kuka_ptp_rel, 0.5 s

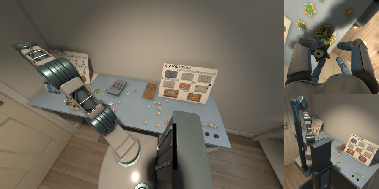R joints 30 -7 19 76 0 85 -103, 580 -240 232, 0 0 -100, 17 99 0, 61, tips 0 -44 158, 35 0 156, 0 36 155, -43 0 157. Torso joints 575. Base. Head -78 50. Camera -44 88 703, 13 -63 -77, -98 -21 0

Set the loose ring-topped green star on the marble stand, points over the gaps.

PTP_REL {A1 0.18, A2 -0.14, A3 -0.23, A4 1.88, A5 -0.02, A6 -1.65, A7 -0.02}
GRIP(46.0)
